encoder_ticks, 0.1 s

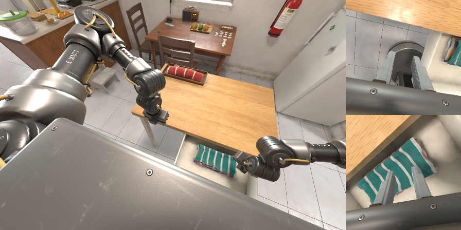R joints 75 35 -122 133 -67 -55 30, 359 -249 871, 32 1 -95, -41 -90 -14, 30. L joints 97 28 -120 139 -67 -25 17, 370 202 975, 14 -5 -99, 0 -100 5, 31. Torso joints 839. Base. Camera 115 26 1521, 50 20 -84, 37 -93 0
2901,2449,660,3558,1281,1425,2385,30,3151,2363,681,3633,1288,1769,2238,31,839,0,0,2048

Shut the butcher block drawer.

2932,2408,635,3578,1245,1445,2518,30,3151,2363,681,3633,1288,1770,2238,31,839,0,0,2048
